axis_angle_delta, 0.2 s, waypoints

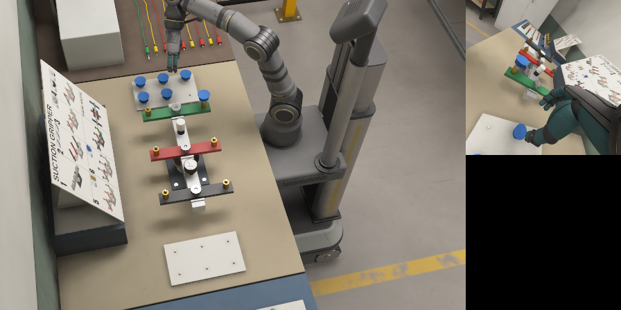R 396 -173 994, 0 2 -100, 41 91 2, 50, tips 12 8 105, 20 70 105, 5 70 105. Base. Camera 602 1211 2491, -17 -54 -82, -97 23 5

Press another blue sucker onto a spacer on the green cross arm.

position: 3.4 -6.3 -7.9; rotation: -0.08 -0.02 -1.00 14.6; gripper: 5.0; thumb: 0.0 0.0 0.0; index: 0.0 0.0 0.0; middle: 0.0 0.0 0.0
base: 0.0 0.0 0.0
